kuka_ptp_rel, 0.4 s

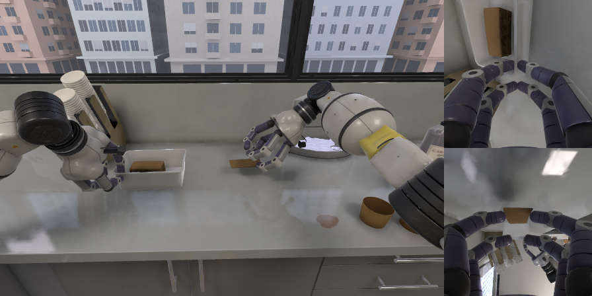R joints 91 -6 -62 18 -70 94 9, 892 101 89, -23 69 -68, -95 -32 0, 50, tips 30 -38 212, 29 37 212, -29 27 208, -29 -27 208. L joints 65 71 -44 128 -116 99 -116, 662 552 79, 54 18 -82, -78 -25 -57, 2, tips 29 10 235, 29 -17 234, -29 -11 234, -29 9 234. Torso joints 525. Camera 160 23 509, 86 22 -46, 25 -97 0

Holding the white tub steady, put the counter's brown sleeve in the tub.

R: PTP_REL {A1 -2.08, A2 2.69, A3 -1.48, A4 13.06, A5 1.69, A6 -8.39, A7 13.48}
R: GRIP(34.5)
R: SET_index({index_x 1.0, index_y -0.1, index_z 0.0})
L: PTP_REL {A1 0.48, A2 0.24, A3 -0.81, A4 -0.06, A5 0.05, A6 -0.44, A7 0.11}
L: GRIP(0.0)
SET_torso({t1 1.0})
